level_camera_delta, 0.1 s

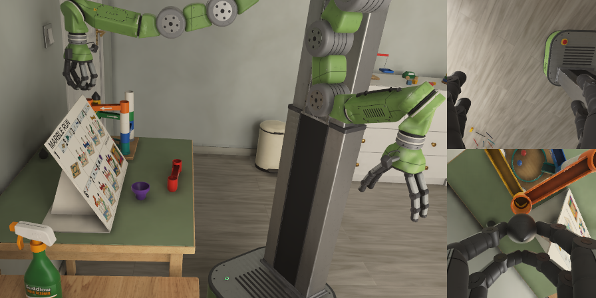R -467 408 1342, 0 100 0, 91 0 -41, 26, tips 19 -21 146, 18 22 146, -18 5 141, -18 -5 140. L 463 476 839, 0 100 0, -57 0 83, 126, tips 18 74 147, 18 -74 147, -18 -74 147, -18 74 147. Base. Camera 688, 4 41 91, 100 -9 0

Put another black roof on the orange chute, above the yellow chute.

R502506504500500500485t500533482i500454472m500473482r500527482 L500500500500500500500
